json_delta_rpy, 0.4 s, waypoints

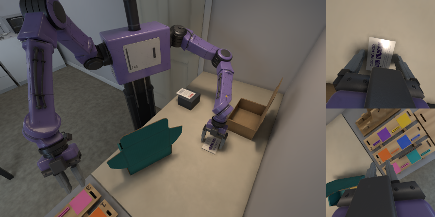R 565 -443 242, 48 0 -88, 0 -100 0, 30. L 558 160 23, 9 -19 -98, -88 -47 0, 90. Base. Camera 877 -267 725, -67 32 -68, 48 88 -6

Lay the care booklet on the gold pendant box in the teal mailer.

{"right": {"position": {"x": 0.1, "y": -0.2, "z": -0.2}}, "left": {"position": {"x": 0.0, "y": -0.2, "z": -5.4}, "rotation": {"roll": 0.0, "pitch": 0.0, "yaw": -0.2}}}
